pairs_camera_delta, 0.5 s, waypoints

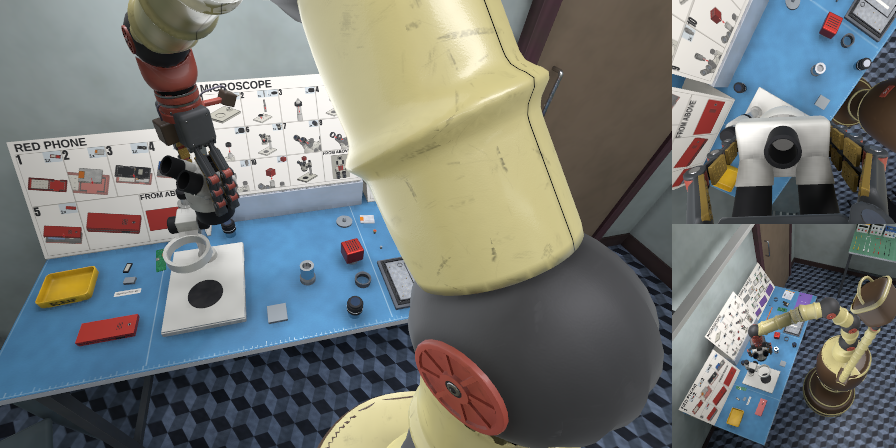R -247 -61 659, 0 72 69, 71 49 -50, 115. Base. Camera 695, 1 -72 -69

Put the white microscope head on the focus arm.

position x=-50 y=+25 z=-42 rotation rx=+0.2 ry=-35.5 rz=-33.4 grip=-9 | base forward=+0 left=+0 turn_left=+0.0
